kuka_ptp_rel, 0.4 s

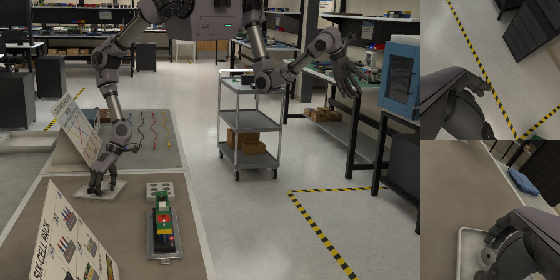R joints -52 19 83 -40 -41 129, 15 -490 20, 0 0 -100, 15 -99 0, 44, tips 15 17 124, 23 77 126, 5 77 125, -11 40 66, -27 38 59. L joints 17 0 114 -20 -106 141, 526 349 388, 81 -4 -58, 45 -61 66, 96, tips 15 12 123, 26 -105 124, 5 -106 125, -16 -106 122, -40 -102 103. Torso joints 766. Base. Camera 1371 -1272 672, -69 67 -29, 69 72 2

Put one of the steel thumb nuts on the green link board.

R: PTP_REL {A1 0.07, A2 -0.03, A3 -0.08, A4 -0.03, A5 0.02, A6 -0.01}
R: GRIP(28.5)
R: SET_thumb({thumb_x -0.1, thumb_y 9.4, thumb_z 0.0})
R: SET_index({index_x -1.1, index_y -9.6, index_z 0.0})
R: SET_middle({middle_x 0.0, middle_y -8.4, middle_z 0.0})
